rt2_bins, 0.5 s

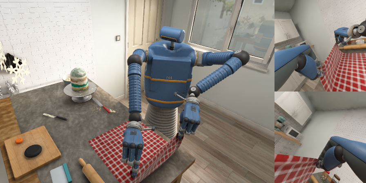R 1103 -257 179, 70 -2 -71, 71 -1 70, 0, tips 26 62 199, 30 86 201, 11 72 101, -19 69 90. L 813 23 171, 33 -22 -92, -94 1 -34, 0, tips 27 -61 199, 32 -85 201, 11 -72 101, -19 -69 90. Camera 1649 -242 960, -86 -3 -50, -6 100 5

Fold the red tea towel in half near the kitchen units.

0 75 76 182 128 140 141 255 128 128 128 128 128 128 128 128 128 128 128 128 79 80 177 110 134 113 255 128 128 128 128 128 128 128 128 128 128 128 128
